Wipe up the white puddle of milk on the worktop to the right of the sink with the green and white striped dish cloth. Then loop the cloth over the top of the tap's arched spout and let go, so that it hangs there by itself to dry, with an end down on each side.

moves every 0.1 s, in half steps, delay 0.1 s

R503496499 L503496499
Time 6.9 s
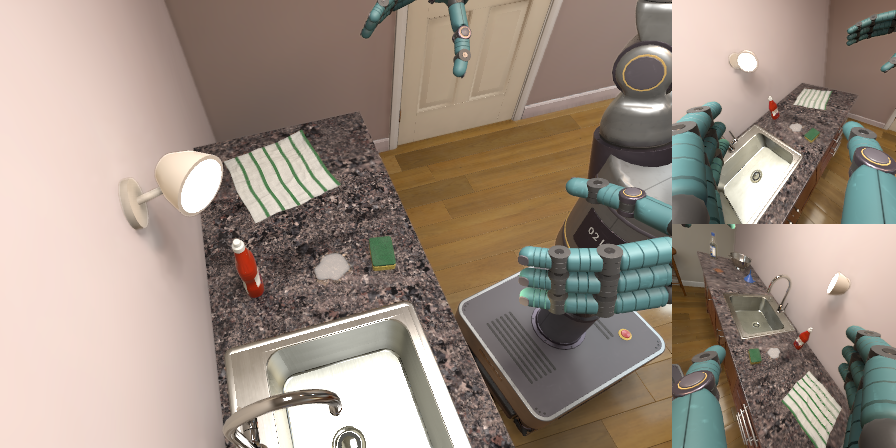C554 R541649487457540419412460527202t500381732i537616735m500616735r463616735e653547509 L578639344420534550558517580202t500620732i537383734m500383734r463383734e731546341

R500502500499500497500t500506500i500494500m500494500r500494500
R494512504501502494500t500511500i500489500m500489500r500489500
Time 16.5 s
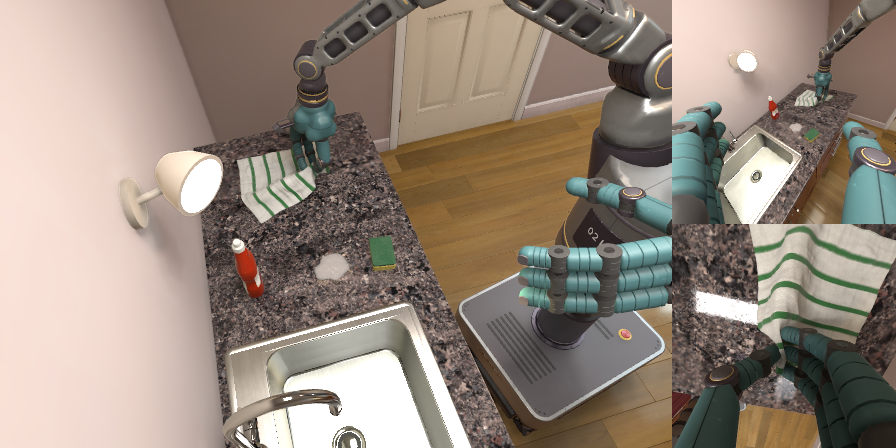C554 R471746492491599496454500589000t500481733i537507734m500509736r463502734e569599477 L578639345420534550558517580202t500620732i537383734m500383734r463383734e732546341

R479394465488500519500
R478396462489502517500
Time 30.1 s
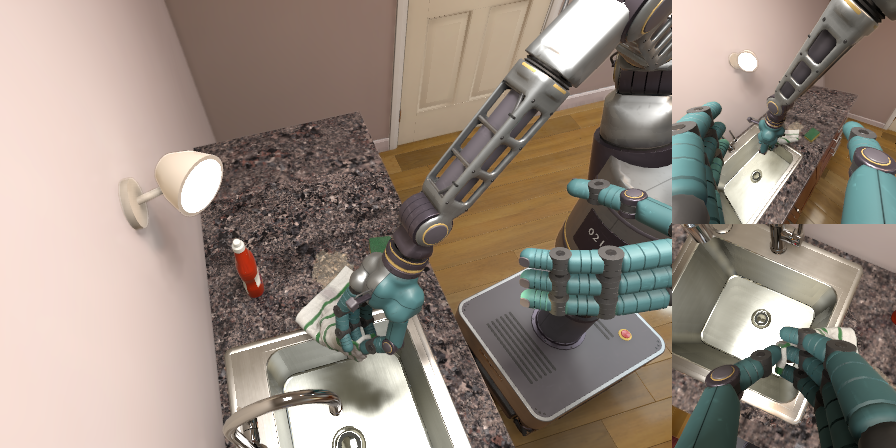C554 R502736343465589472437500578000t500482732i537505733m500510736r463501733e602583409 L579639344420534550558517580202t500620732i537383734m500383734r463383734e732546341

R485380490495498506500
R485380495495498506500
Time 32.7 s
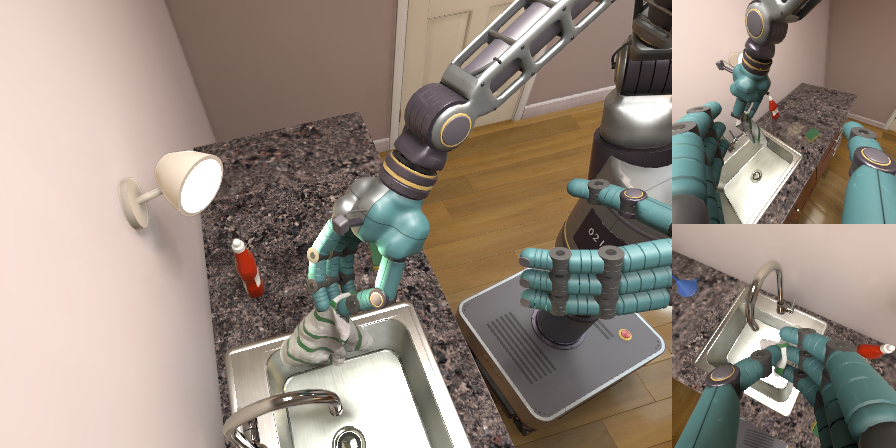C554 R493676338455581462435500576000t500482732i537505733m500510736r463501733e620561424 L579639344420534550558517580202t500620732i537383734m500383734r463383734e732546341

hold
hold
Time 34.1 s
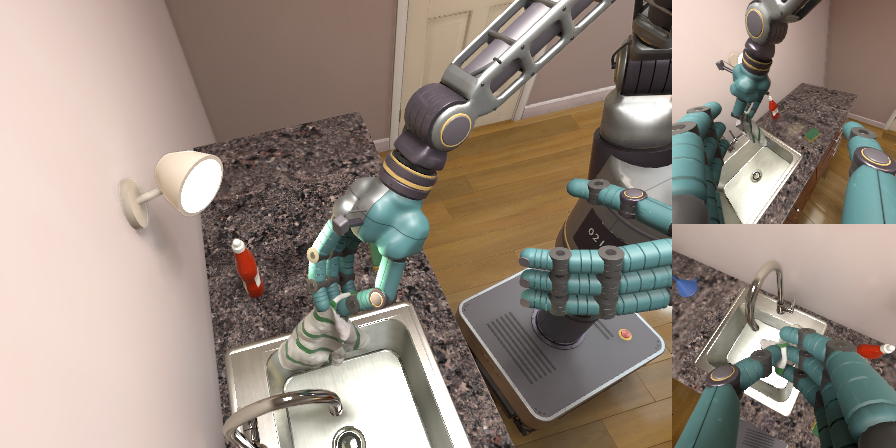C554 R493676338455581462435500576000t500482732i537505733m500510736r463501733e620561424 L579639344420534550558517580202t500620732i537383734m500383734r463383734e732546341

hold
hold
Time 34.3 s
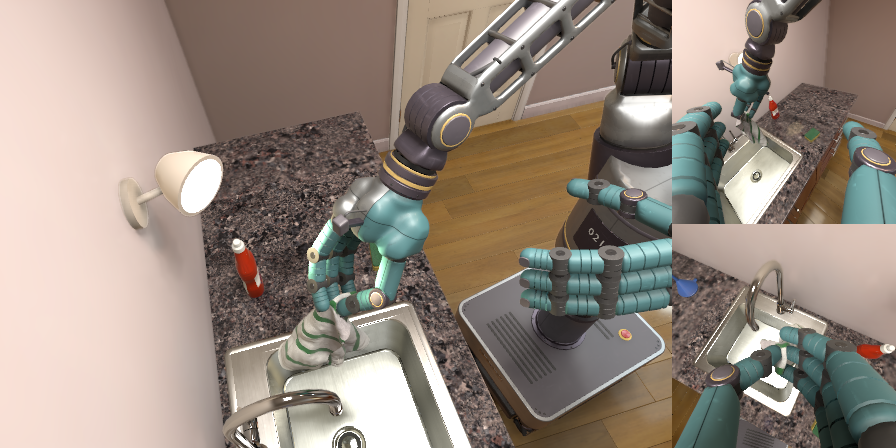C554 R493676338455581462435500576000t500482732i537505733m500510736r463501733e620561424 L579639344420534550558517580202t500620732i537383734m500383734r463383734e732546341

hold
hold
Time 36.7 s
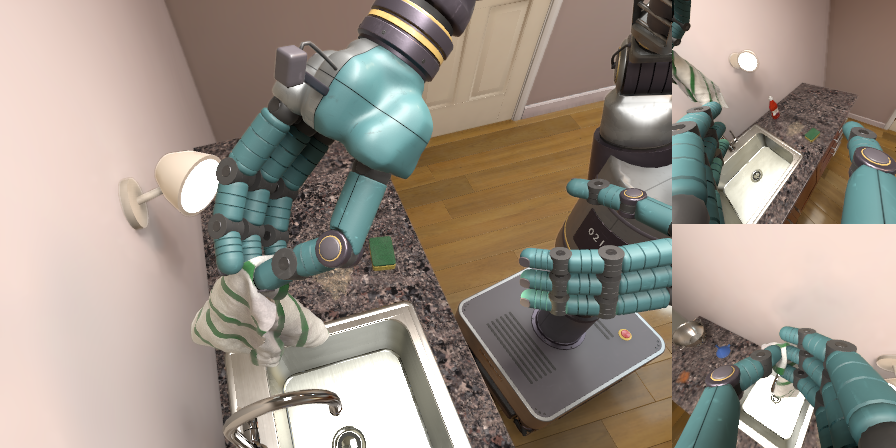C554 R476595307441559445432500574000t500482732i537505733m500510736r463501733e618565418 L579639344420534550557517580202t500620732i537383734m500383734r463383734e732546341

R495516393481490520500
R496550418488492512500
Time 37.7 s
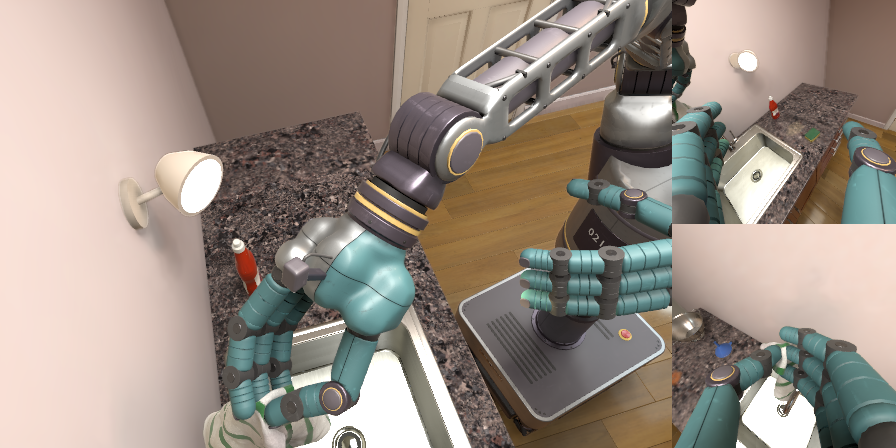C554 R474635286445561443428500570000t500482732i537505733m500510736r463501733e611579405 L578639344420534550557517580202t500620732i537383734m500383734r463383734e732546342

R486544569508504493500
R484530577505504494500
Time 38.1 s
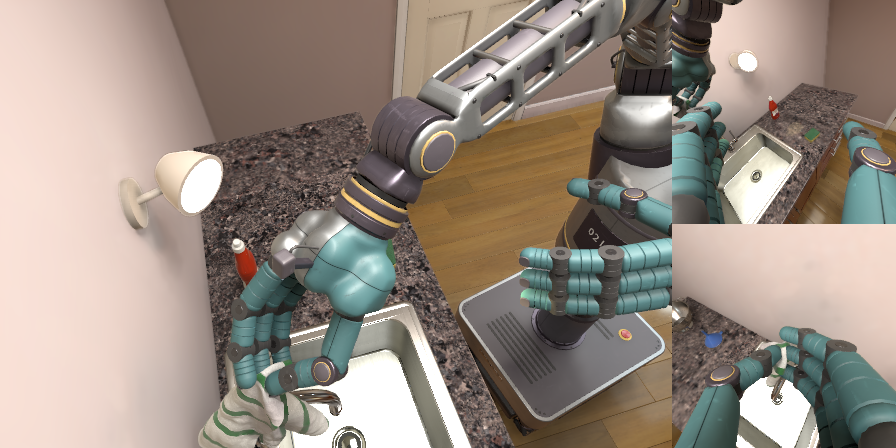C554 R471645299446565447430500572000t500482732i537505733m500510736r463501733e609578409 L579639344420534550558517580202t500620732i537383734m500383734r463383734e732546341

R482534576504506496500
R484538572504504496500
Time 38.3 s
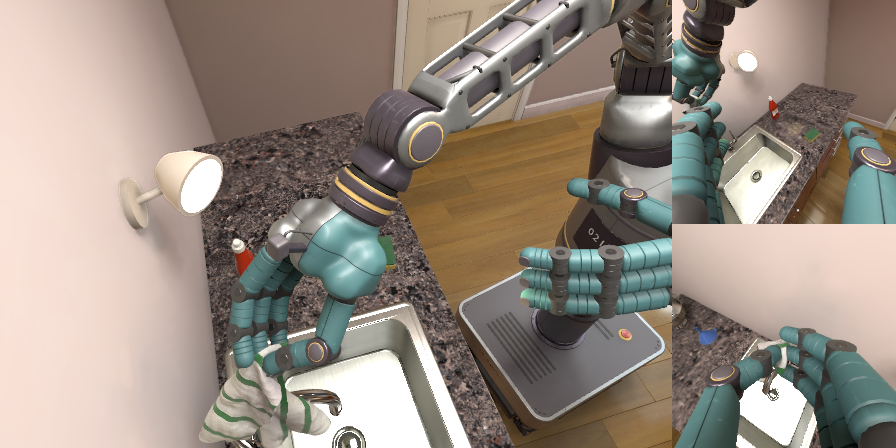C554 R469648306445566449432500573000t500482732i537505733m500510736r463501733e608575412 L579639344420534550558517580202t500620732i537383734m500383734r463383734e732546341

R482542572504504496500
R485550566504504496500
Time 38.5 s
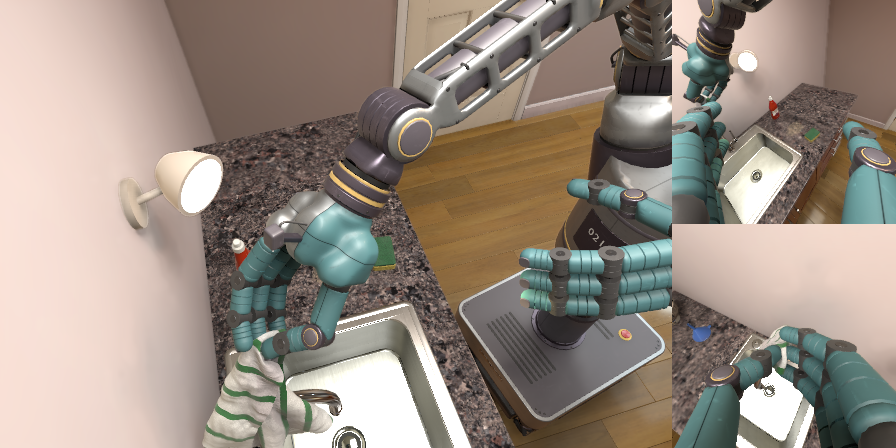C554 R467651312445567450432500574000t500482732i537505733m500510736r463501733e607574416 L579639344420534550558517580202t500620732i537383734m500383734r463383734e732546341

R486556560504504496500
R489564550504502496500
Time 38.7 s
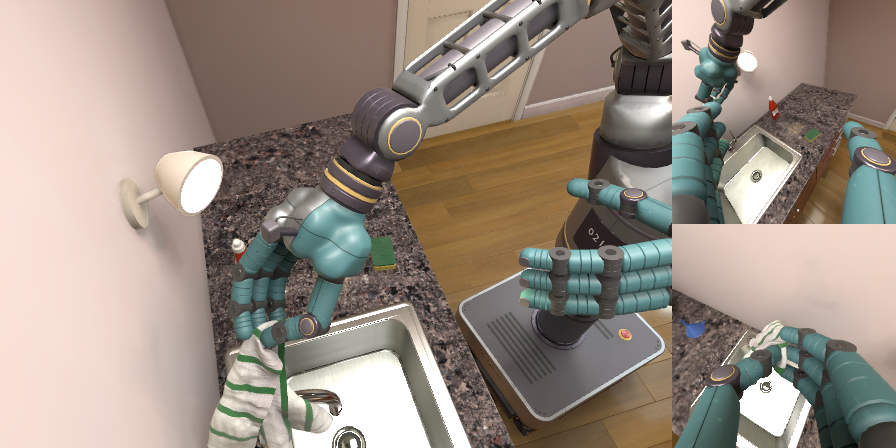C554 R465657318445568452433500575000t500482732i537505733m500510736r463501733e606574418 L578639344420534550558517580202t500620732i537383734m500383734r463383734e732546341

R493570541504500496500
R494576530504500496500
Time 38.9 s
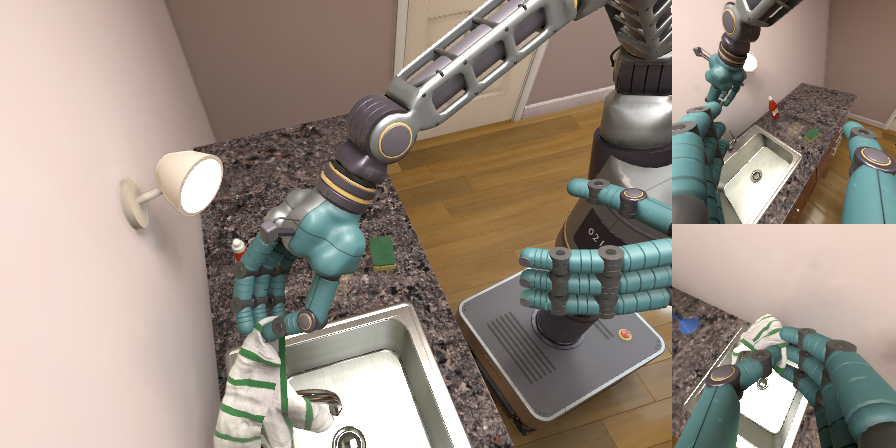C554 R464665324446570453434500575000t500482732i537505733m500510736r463501733e604574420 L579639344420534550558517580202t500620732i537383734m500383734r463383734e732546341

R497578523503498495500
R499578511503498495500
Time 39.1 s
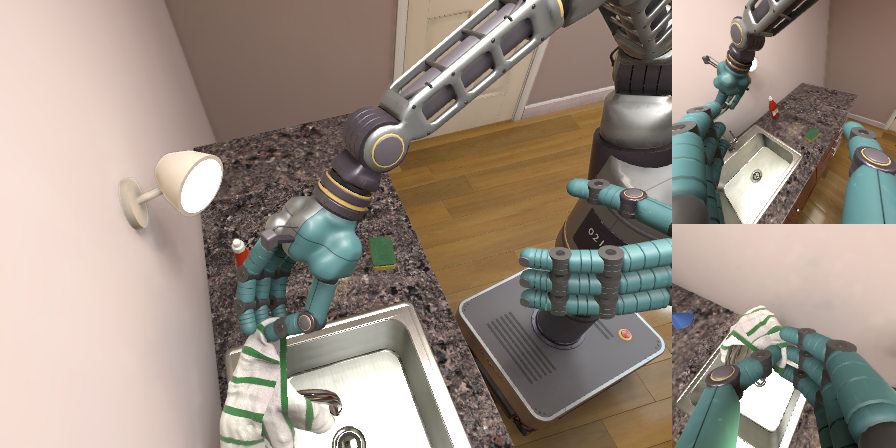C554 R463673327447572454434499575000t500482732i537505733m500510736r463501733e601576421 L579639344420534550557517580202t500620732i537383734m500383734r463383734e732546341

R502576501502496496500
R509578487504494496500
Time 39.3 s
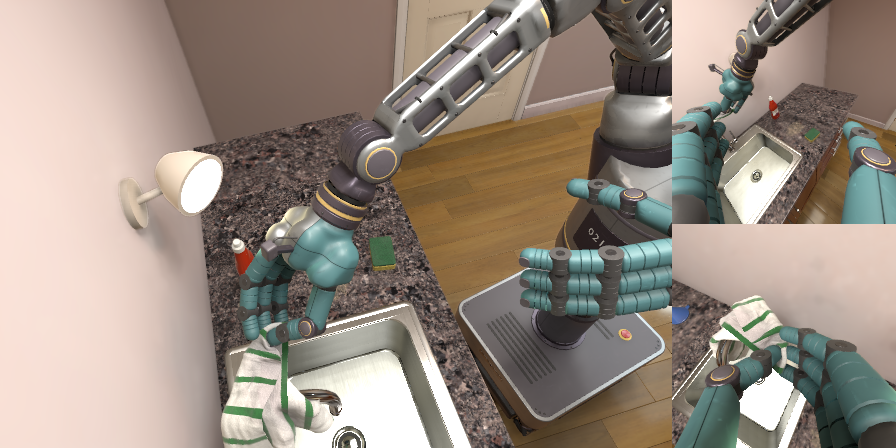C554 R463681327449573454433500574000t500482732i537505733m500510736r463501733e598578421 L578639344420534550557517580202t500620732i537383734m500383734r463383734e732546341

R509576478504494496500
R511568465504492497500
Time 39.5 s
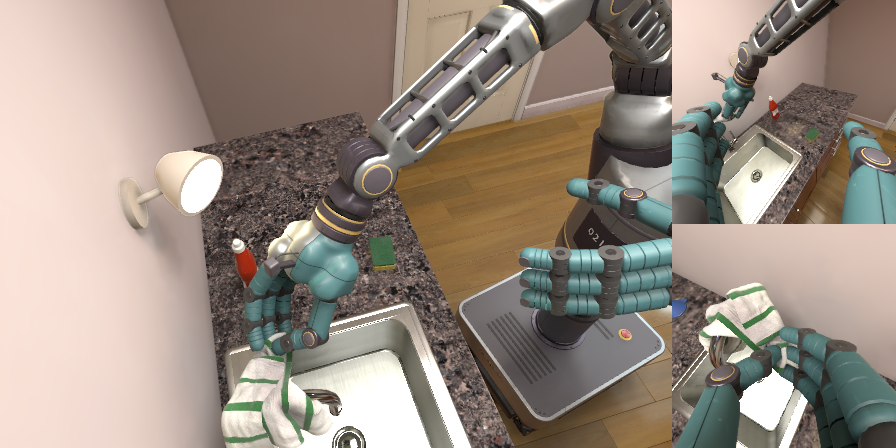C554 R463690326451574454431500573000t500482732i537505733m500510736r463501733e595582420 L578639344420534550557517580202t500620732i537383734m500383734r463383734e732546341

R513560460504492497500
R512546466502492496500
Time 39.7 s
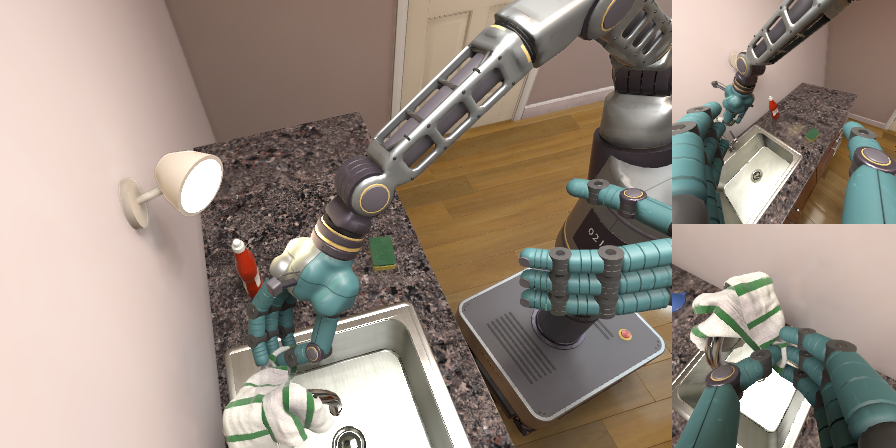C554 R464697321453576454430500571000t500482732i537505733m500510736r463501733e593587417 L578639344420534550557517580202t500620732i537383734m500383734r463383734e732546342

R511528474501494498500
R504510491
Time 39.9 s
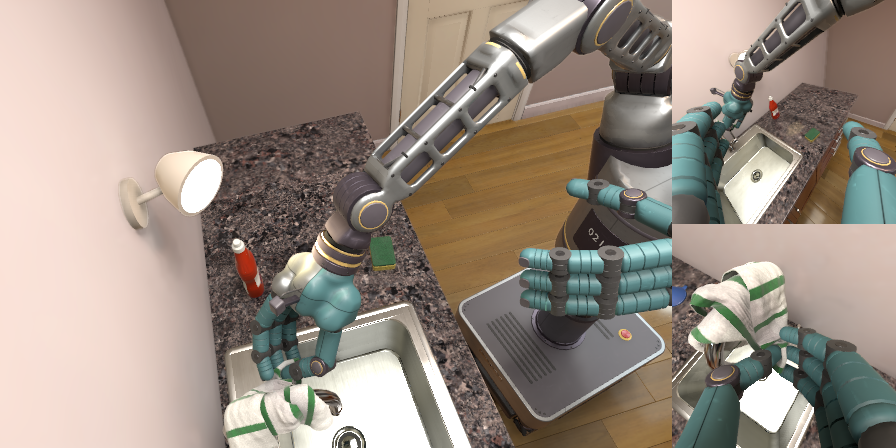C554 R465702318456577454428500569000t500482732i537505733m500510736r463501733e591591414 L578639344420534550557517580202t500620732i537383734m500383734r463383734e732546342

hold
hold
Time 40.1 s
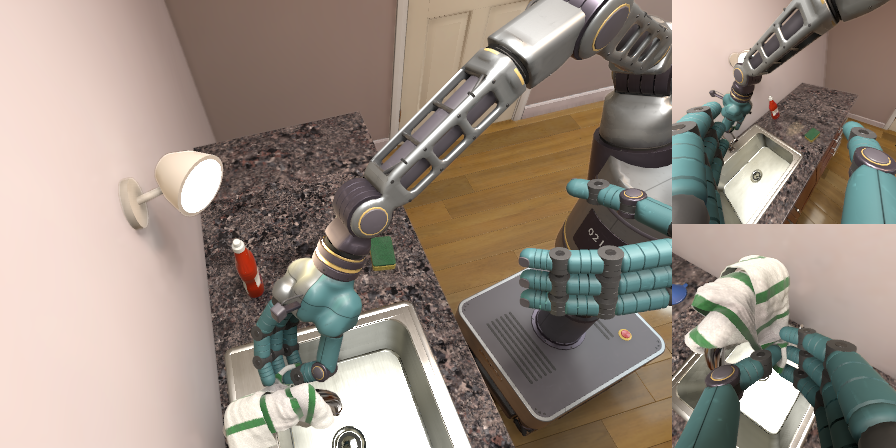C554 R466703316456577454427500569000t500482732i537505733m500510736r463501733e591592413 L578639344420534550557517580202t500620732i537383734m500383734r463383734e732546342

hold
hold
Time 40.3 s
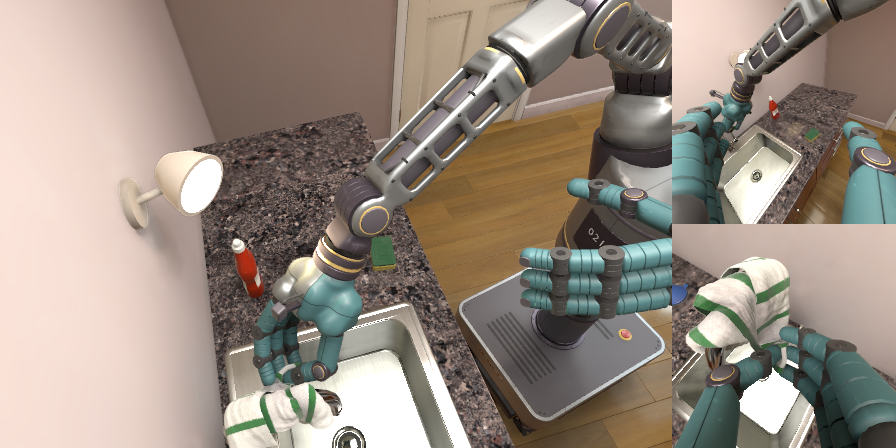C554 R466703317456577453427500569000t500482732i537505733m500510736r463501733e591592414 L579639344420534550557517580202t500620732i537383734m500383734r463383734e732546342

hold
hold
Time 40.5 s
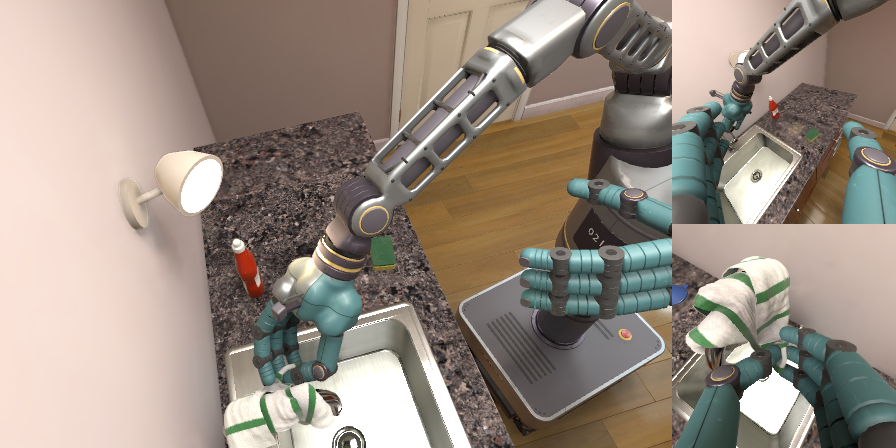C554 R466703317456577453427500569000t500482732i537505733m500510736r463501733e591592414 L579639344420534550557517580202t500620732i537383734m500383734r463383734e732546341

hold
hold
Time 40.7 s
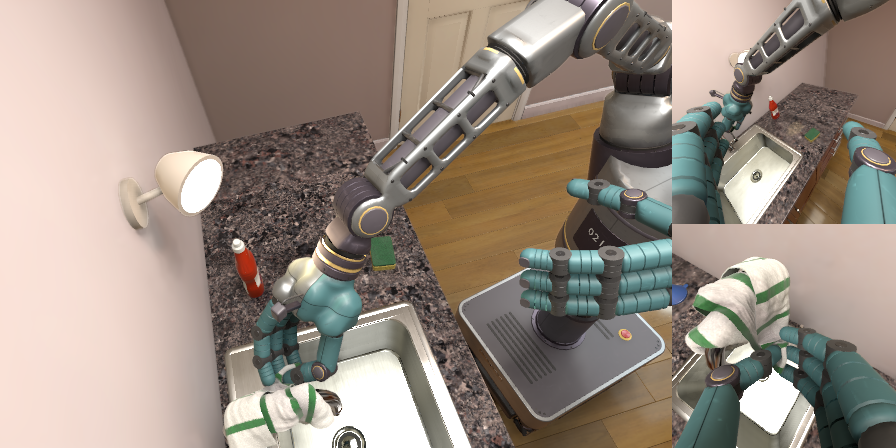C554 R466703317456577453427500569000t500482732i537505733m500510736r463501733e591592414 L579639344420534550558517580202t500620732i537383734m500383734r463383734e732546341

hold
hold
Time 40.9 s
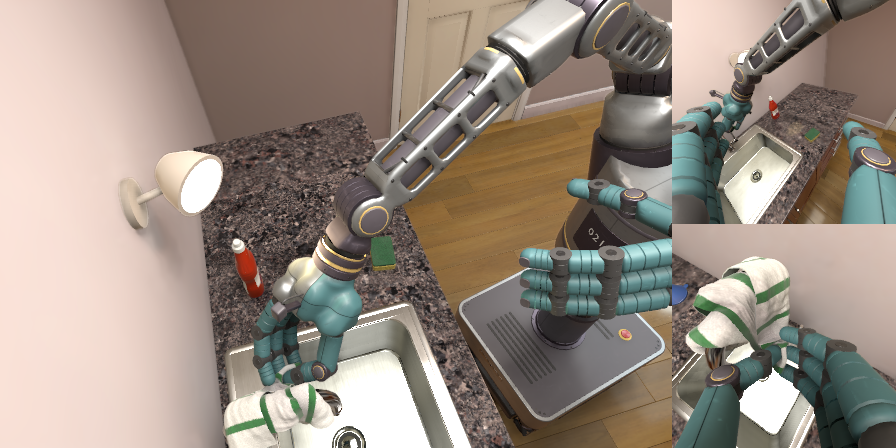C554 R466703317456577453427500569000t500482732i537505733m500510736r463501733e591592414 L579639344420534550558517580202t500620732i537383734m500383734r463383734e732546341

hold
hold
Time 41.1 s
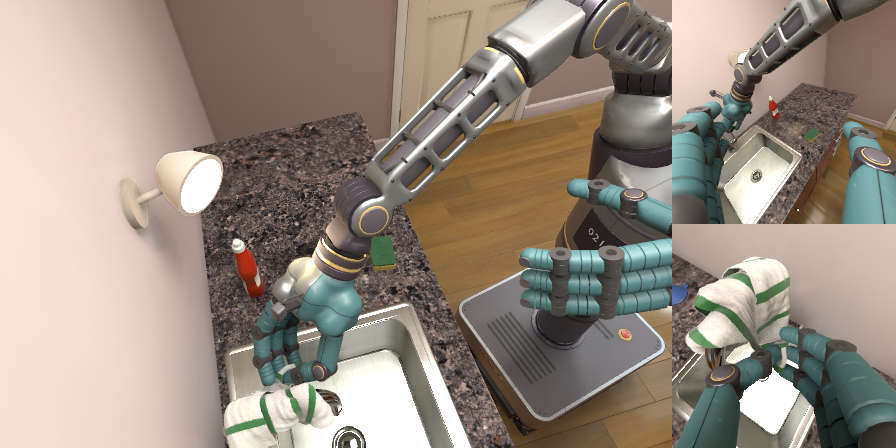C554 R466703317456577453427500569000t500482732i537505733m500510736r463501733e591592414 L579639344420534550557517580202t500620732i537383734m500383734r463383734e732546341

Rm500490496
Rt500505497i500504500m500496497r500505500
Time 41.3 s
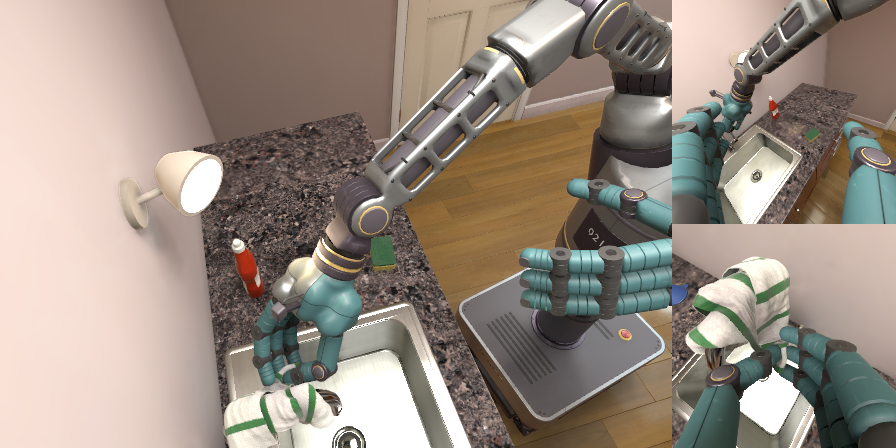C554 R466703317456577453427500569000t500482732i537505733m500510736r463501733e591592414 L579639344420534550557517580202t500620732i537383734m500383734r463383734e732546341

Rt500497498i500512501m500506498r500516501
Rt500492500i500517502m500513499r500517501
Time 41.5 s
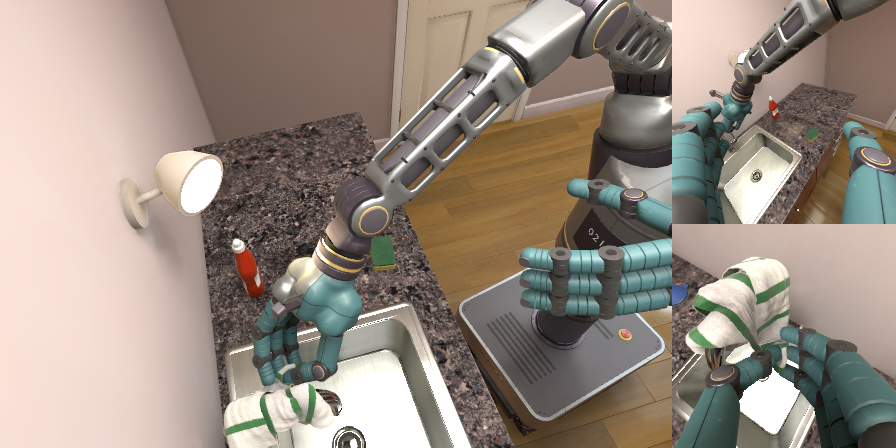C554 R466703317456577453427500569000t500483732i537507733m500511736r463503733e591592414 L579639344420534550558517580202t500620732i537383734m500383734r463383734e732546341

Rt500490501i500515502m500513500r500518502
Ri500509501
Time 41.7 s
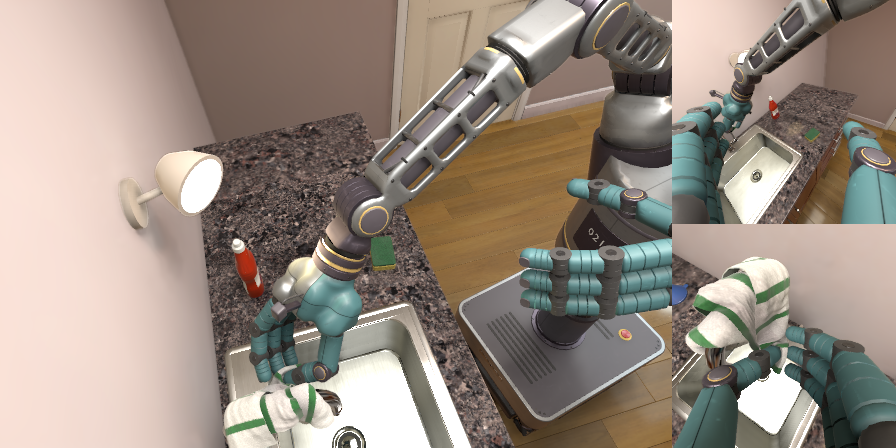C554 R466703317456577453427500569011t500479731i537518734m500518735r463515734e591592414 L579639344420534550558517580202t500620732i537383734m500383734r463383734e732546341

Rt500496500m500504500
Rt500499500
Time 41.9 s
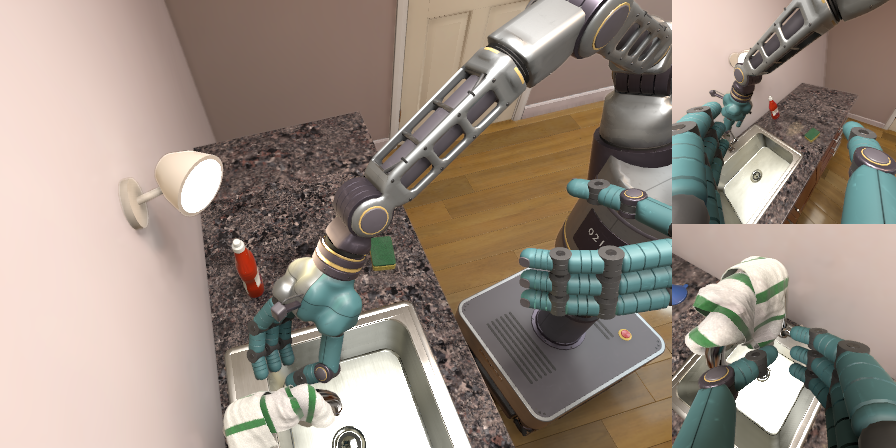C554 R466703317456577453427500569021t500474732i537523735m500524735r463522735e591592414 L579639344420534550557517580202t500620732i537383734m500383734r463383734e732546341

R502496505t500498500i500502500m500502500r500503500
R505494513t500493500i500507500m500507500r500508500
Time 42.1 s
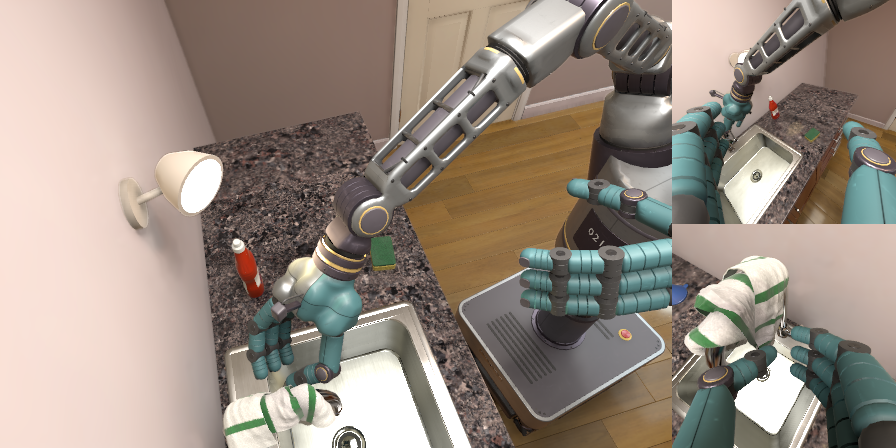C554 R466703317456577453427500569022t500473732i537524735m500524735r463523735e591592414 L579639344420534550557517580202t500620732i537383734m500383734r463383734e732546341

R511492523t500489500i500511500m500511500r500512500
R520490537
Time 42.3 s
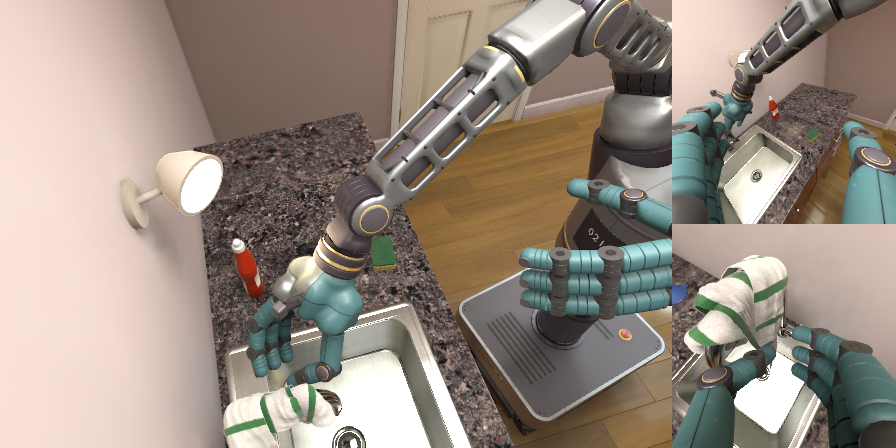C554 R466703318456577453427500569029t500470732i537528735m500528735r463528735e591592414 L578639344420534550558517580202t500620732i537383734m500383734r463383734e732546341

R528490547r500505500
R530486553497500501500
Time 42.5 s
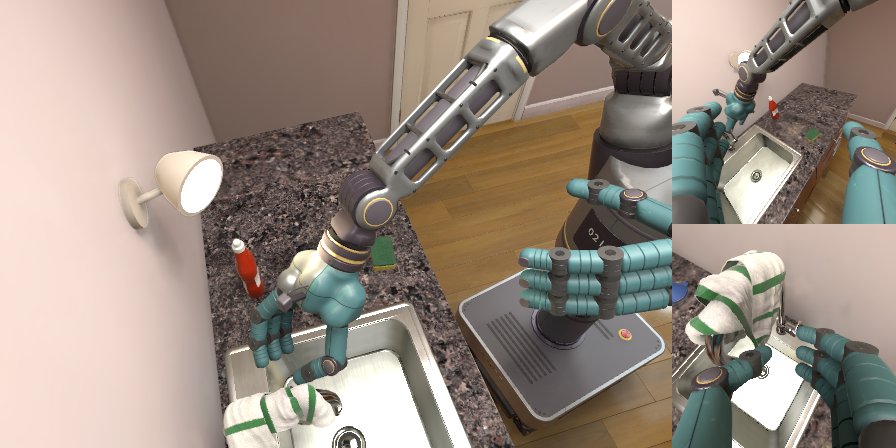C554 R468702321455576453427499569042t500464732i537534735m500534735r463534735e592589417 L578639344420534550558517580202t500620732i537383734m500383734r463383734e732546341

R532482552495500502500t500498500i500502500m500502500r500501500
R543476557493498505500t500493500i500507500m500507500r500507500
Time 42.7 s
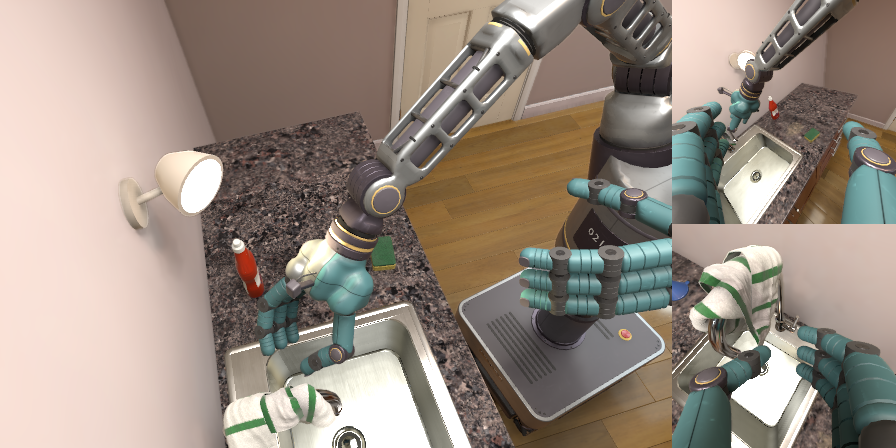C554 R471701325455576453427499569044t500463732i537535735m500535735r463535735e593584421 L579639344420534550558517580202t500620732i537383734m500383734r463383734e732546341

R555470561489498508500t500488500i500512500m500512500r500512500
R565464563487498509500t500489500i500511500r500511500
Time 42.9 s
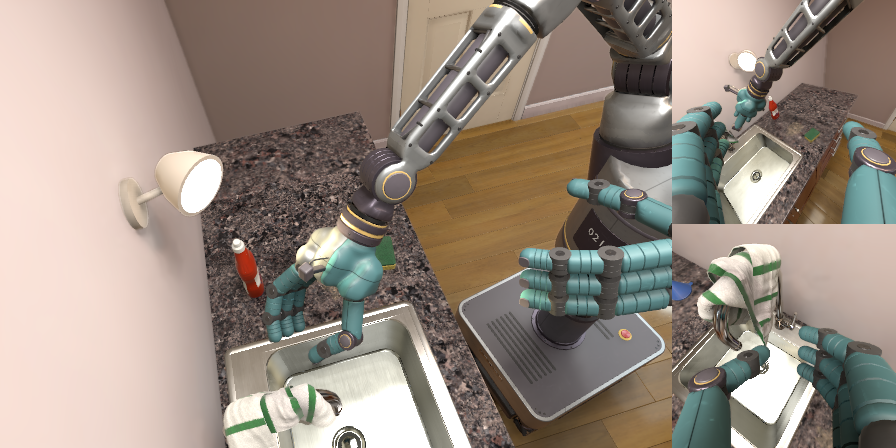C554 R474699330453573451427499569048t500461732i537537735m500537735r463537735e594579429 L578639344420534550558517580202t500620732i537383734m500383734r463383734e732546341

R567462562486500511500
R564464556484498510500
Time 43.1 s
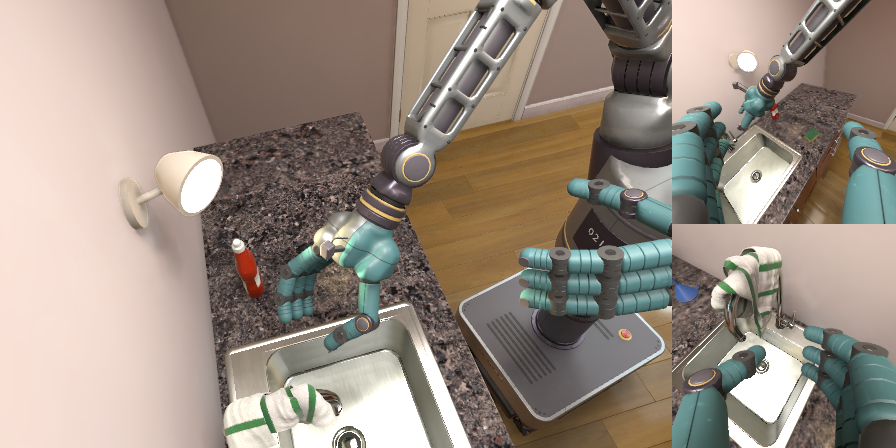C554 R482695338449568447428499569066t500452732i537546735m500546735r463546735e595573441 L579639344421534550558517580202t500620732i537383734m500383734r463383734e731546341

R560466550484498510500
R547472541487496507500
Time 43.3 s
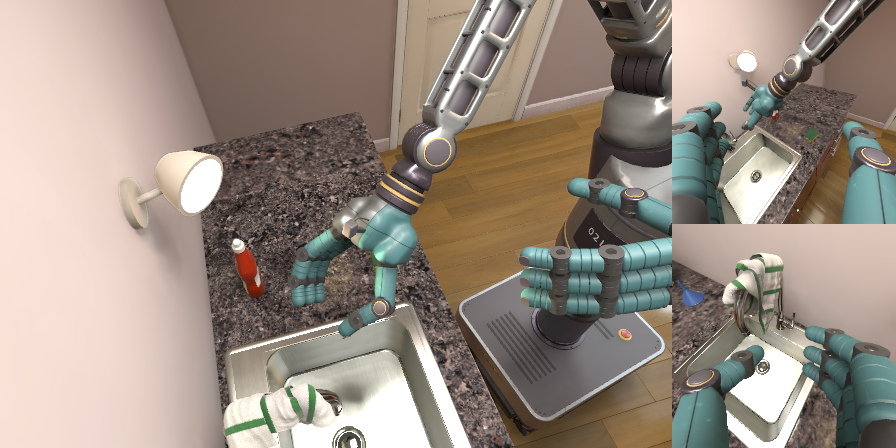C554 R488692343445562444428498569068t500450732i537548735m500547735r463547735e595569454 L579639344421534550558517580202t500620732i537383734m500383734r463383734e731546341

R533476528492496503500
R516488512496496500500
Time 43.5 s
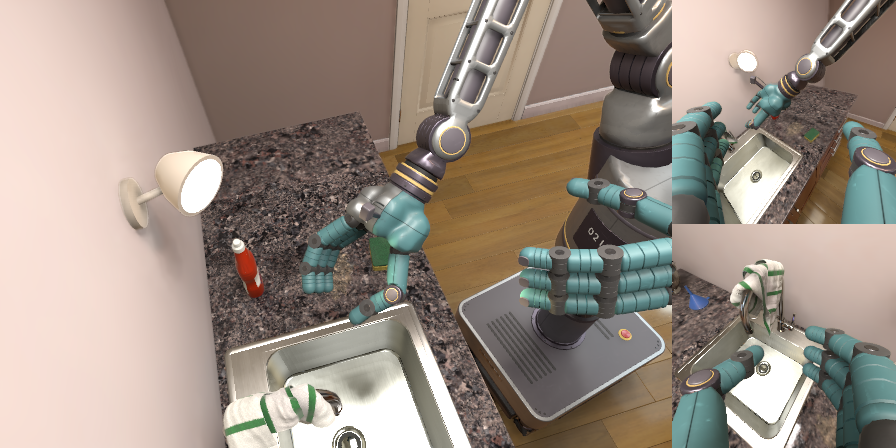C554 R493689347443558442428498569069t500450732i537548735m500547735r463547735e594568465 L578639344421534550558517580202t500620732i537383734m500383734r463383734e731546341

R505494503
hold
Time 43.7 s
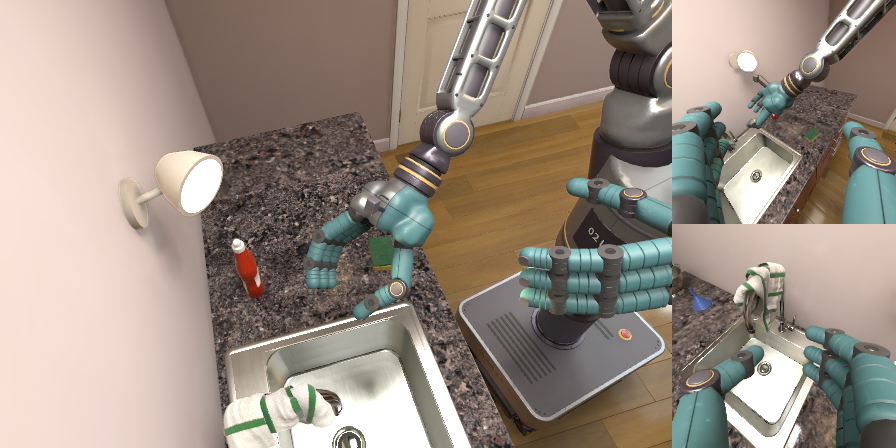C554 R494688348443557441427499569069t500450732i537548735m500547735r463547735e594568470 L578639344420534550558517580202t500620732i537383734m500383734r463383734e731546341

hold
R501496503 L504496502
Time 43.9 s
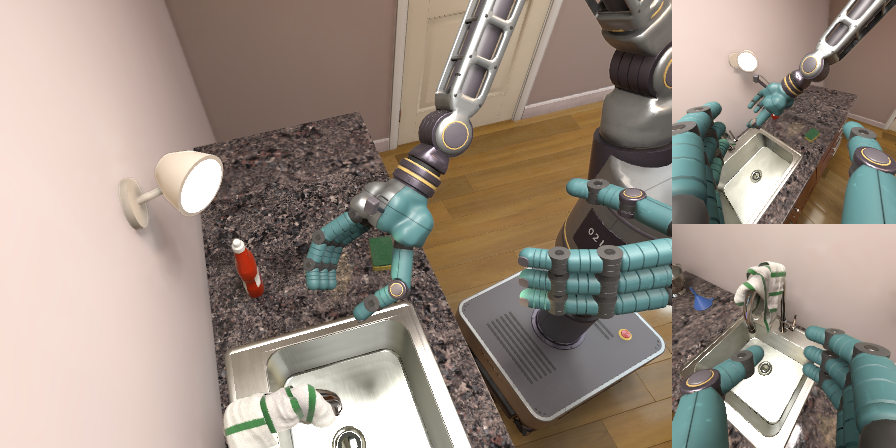C554 R494688348444557441427499568069t500450732i537548735m500547735r463547735e594569470 L578639344420534550558517580202t500620732i537383734m500383734r463383734e731546341

hold
hold
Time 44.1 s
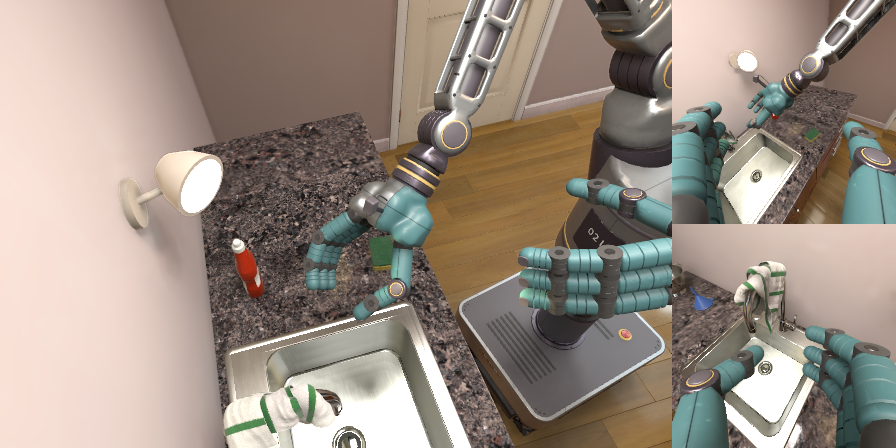C554 R494688348444557440427499568069t500450732i537548735m500547735r463547735e594569471 L578639344420534550558517580202t500620732i537383734m500383734r463383734e731546341

hold
R502496501
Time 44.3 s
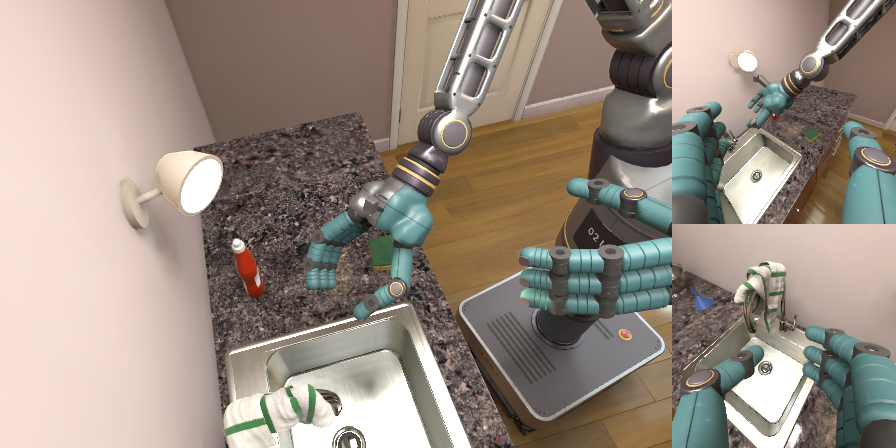C554 R494688348444557440427499568069t500450732i537548735m500547735r463547735e594569471 L579639344420534550558517580202t500620732i537383734m500383734r463383734e732546341

hold
hold
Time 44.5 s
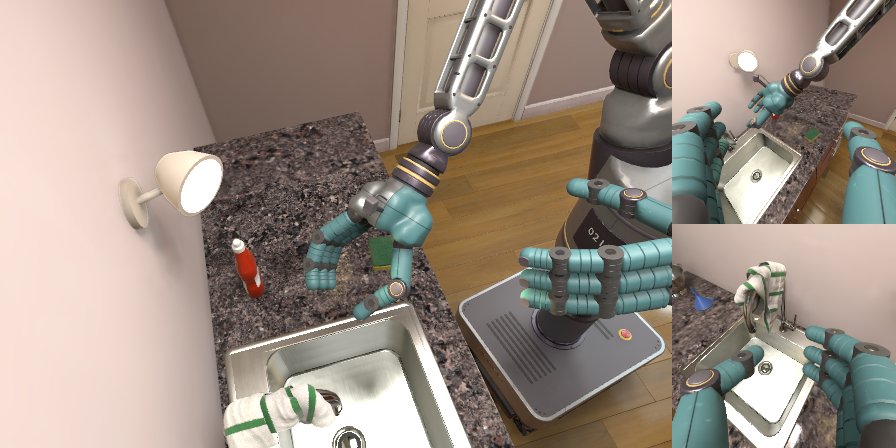C554 R494688348444558440427499568069t500450732i537548735m500547735r463547735e594569471 L578639344420534550558517580202t500620732i537383734m500383734r463383734e732546341

hold
hold
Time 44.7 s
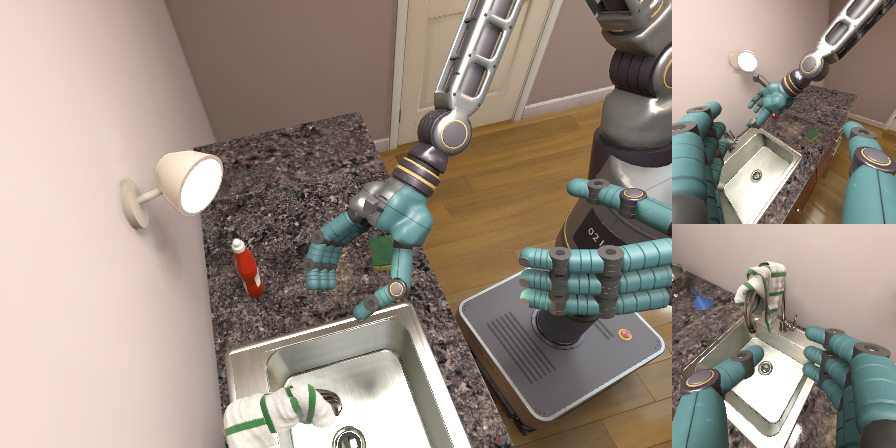C554 R494688348444558440427499568069t500450732i537548735m500547735r463547735e594569471 L578639344420534550558517580202t500620732i537383734m500383734r463383734e732546341

hold
hold
